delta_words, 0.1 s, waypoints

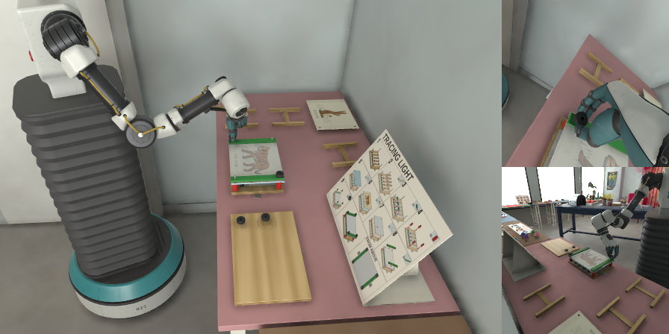R -62 819 1217, 0 100 0, -3 0 100, 18, tips 15 29 124, 24 63 125, 6 61 125, -10 43 56, -22 42 51. Base. Camera 906, 0 62 78, 100 -1 0

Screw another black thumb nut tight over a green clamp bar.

R left 1 down 4 tipnear 1 close 14t502517495i498490497m500492497r500500500l500500500 B500500500
